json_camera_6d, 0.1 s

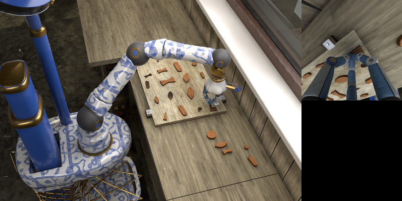R 268 7 1467, 1 66 75, -79 47 -40, 0, tips 0 -6 147, 7 4 146, -6 4 146. Base. Camera 1943, 0 -66 -75
{"arm": {"position": [0.268, 0.007, 1.467], "rotation": [0.619, 0.587, -0.522, -0.786, 0.470, -0.402], "gripper": 0.000, "thumb": [0.000, -0.006, 0.147], "index": [0.007, 0.004, 0.146], "middle": [-0.006, 0.004, 0.146]}, "base": [0.000, 0.000, 0.000]}

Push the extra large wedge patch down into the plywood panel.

{"arm": {"position": [0.268, 0.018, 1.480], "rotation": [0.619, 0.589, -0.520, -0.786, 0.467, -0.405], "gripper": 0.006, "thumb": [0.000, 0.010, 0.138], "index": [-0.011, -0.006, 0.134], "middle": [0.012, -0.007, 0.134]}, "base": [0.000, 0.000, 0.000]}
